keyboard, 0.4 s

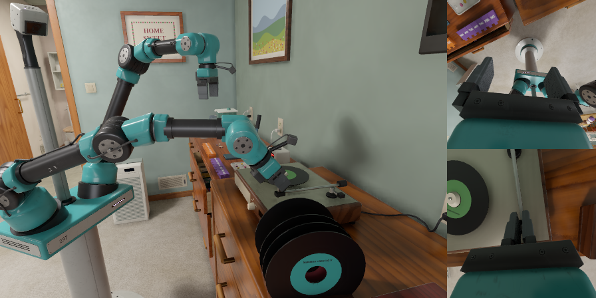R 162 319 675, 63 76 13, 21 0 -98, 8. L -63 91 1044, 0 100 0, -34 0 -94, 94. Camera 461, -1 30 96, 100 3 0

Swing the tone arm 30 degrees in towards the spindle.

R> a3 w21 e7 x7
